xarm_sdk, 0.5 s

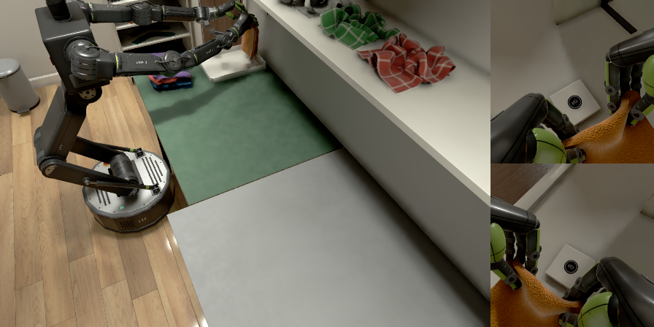R 828 -32 1036, 82 33 -47, 44 18 88, 6, tips 15 32 125, 22 52 126, 5 53 127, -13 48 122, -27 49 109. L 834 53 1036, 79 -38 -47, -42 21 -88, 6, tips 15 -32 126, 22 -53 126, 5 -54 127, -13 -48 122, -28 -48 109. Base. Camera 54 -1397 1803, 31 57 -76, 88 -47 0
right.set_servo_cartesian([827.5, -31.6, 1036.1, 118.2, 0.0, 111.9])
right.set_gripper_position(52)
right.move_thumb(14.8, 31.6, 125.3)
right.move_index(22.4, 52.1, 126.2)
right.move_middle(4.6, 52.9, 126.9)
right.move_ring(-13.2, 47.7, 122.4)
right.move_little(-27.4, 49.1, 109.4)
left.set_servo_cartesian([834.4, 52.9, 1036.0, -118.1, 0.1, -115.9])
left.set_gripper_position(50)
left.move_thumb(14.8, -32.5, 125.7)
left.move_index(21.6, -52.5, 126.3)
left.move_middle(4.7, -53.6, 126.8)
left.move_ring(-13.0, -47.6, 121.6)
left.move_little(-27.9, -48.5, 109.3)
base.move(0.0, 0.0, 0.0)

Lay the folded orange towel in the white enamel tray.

right.set_servo_cartesian([827.4, -32.3, 1014.1, 118.1, 0.0, 111.8])
right.set_gripper_position(0)
right.move_thumb(17.6, 63.0, 112.7)
right.move_index(19.6, 36.0, 119.4)
right.move_middle(4.8, 42.5, 121.4)
right.move_ring(-13.0, 46.9, 122.0)
right.move_little(-27.1, 49.3, 109.3)
left.set_servo_cartesian([834.2, 52.5, 1014.0, -118.1, 0.2, -115.9])
left.set_gripper_position(0)
left.move_thumb(18.6, -65.3, 112.3)
left.move_index(19.2, -33.9, 118.1)
left.move_middle(4.8, -42.9, 120.9)
left.move_ring(-12.8, -47.7, 121.2)
left.move_little(-27.9, -48.4, 109.3)
base.move(-0.1, -0.2, 0.0)
